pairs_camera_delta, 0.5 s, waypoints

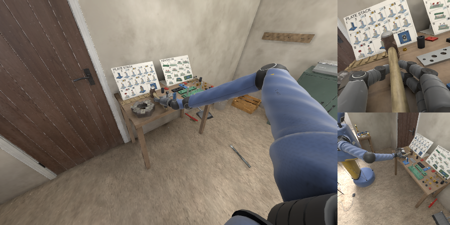R -95 -121 1021, -56 -25 79, 82 0 58, 13, tips 0 -18 176, 15 19 178, -15 16 177. Base. Head -14 38. Camera 1380, 0 -78 -62

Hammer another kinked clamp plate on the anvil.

position x=-2 y=-76 z=-80 rotation rx=-0.5 ry=-3.6 rz=-1.8 grip=-13 thumb thumb_x=+0 thumb_y=+25 thumb_z=-12 index index_x=+0 index_y=-23 index_z=-9 middle middle_x=+0 middle_y=-18 middle_z=-8 | base forward=+0 left=+0 turn_left=+0.0
